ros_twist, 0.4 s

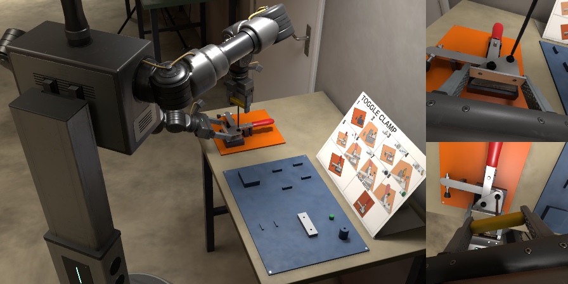R 542 -260 1043, 1 0 -100, -40 -92 0, 79. L 528 -210 923, 58 -70 -40, -77 -64 0, 85. Camera -900 -823 2086, 71 33 -62, 41 -91 -2

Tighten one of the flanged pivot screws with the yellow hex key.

right_twist: {linear: {x: -0.001, y: -0.002, z: 0.002}, angular: {x: 0.00, y: 0.00, z: 1.99}}
right_gripper: {position: 0.060}
left_twist: {linear: {x: 0.000, y: 0.000, z: 0.000}, angular: {x: 0.00, y: 0.00, z: 0.00}}
left_gripper: {position: 0.080}
